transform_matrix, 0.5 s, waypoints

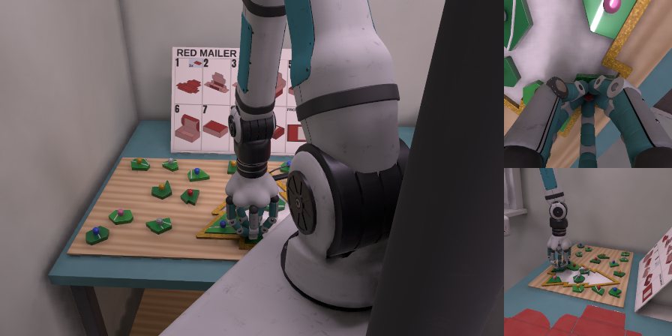R 338 -188 814, 0 0 -100, -10 100 0, 10, tips 0 -12 147, 12 -4 147, 9 11 146, -8 11 146, -12 -4 147. Base. Camera -73 354 1412, 51 -67 -55, -80 -61 0
matrix: -0.995 -0.096 0.001 0.338 -0.096 0.995 0.000 -0.188 -0.001 0.000 -1.000 0.814; gripper: 0.010; thumb: 0.000 -0.012 0.147; index: 0.012 -0.004 0.147; middle: 0.009 0.011 0.146; ring: -0.008 0.011 0.146; little: -0.012 -0.004 0.147
base: 0.000 0.000 0.000

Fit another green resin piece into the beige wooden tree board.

matrix: -0.994 -0.105 0.000 0.338 -0.105 0.994 0.000 -0.188 0.000 0.000 -1.000 0.814; gripper: 0.014; thumb: 0.000 -0.015 0.147; index: 0.014 -0.005 0.147; middle: 0.009 0.012 0.147; ring: -0.009 0.012 0.147; little: -0.014 -0.004 0.147
